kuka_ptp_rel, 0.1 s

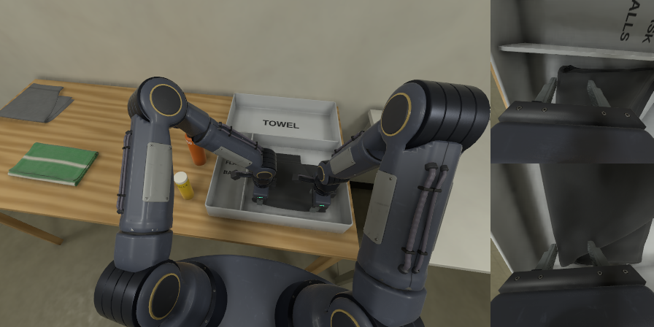R joints -18 48 -22 116 -16 15 -73, 423 -185 47, 9 0 -100, 100 -1 9, 60. L joints -6 62 26 105 -72 45 173, 425 5 47, 9 -1 -100, 100 -1 9, 61. Torso joints 575. Base. Head 8 55. Camera 45 10 778, 57 8 -82, 14 -99 0

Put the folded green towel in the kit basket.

R: PTP_REL {A1 -0.80, A2 -1.98, A3 -0.16, A4 0.31, A5 -0.03, A6 1.84, A7 0.25}
L: PTP_REL {A1 -0.09, A2 -1.42, A3 0.78, A4 0.30, A5 1.42, A6 0.93, A7 -1.00}
